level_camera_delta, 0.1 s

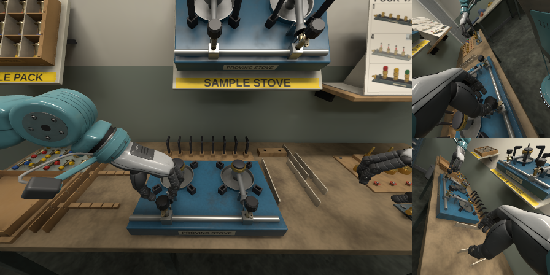R 386 255 195, -20 96 18, -72 -27 64, 45, tips 15 17 124, 22 76 125, 4 77 125. L -102 276 193, -1 100 0, -97 0 -26, 25, tips 15 -27 124, 21 -66 126, 4 -67 125. Base. Head 0 33. Camera 439, 0 54 84, 100 0 0

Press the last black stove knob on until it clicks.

R500500500500500500501t500499500i500500500m500501500 L500500500500500500492t500496500i500506500m500505500 B500500500 E499500
